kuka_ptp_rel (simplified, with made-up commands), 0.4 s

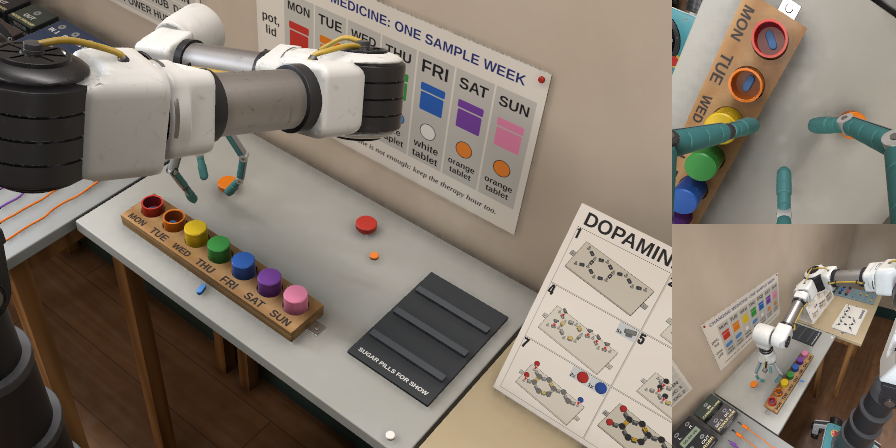R joints 72 26 -102 109 67 -78 97, 477 -5 880, 0 0 -100, 99 -17 0, 55, tips 0 -34 199, 29 17 199, -29 17 200. Torso joints 489. Base. Camera -352 -718 1805, 64 36 -68, 51 -86 2

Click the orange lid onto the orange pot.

PTP_REL {A1 -1.86, A2 -7.39, A3 1.04, A4 -16.95, A5 1.95, A6 2.83, A7 -9.23}
GRIP(55.9)
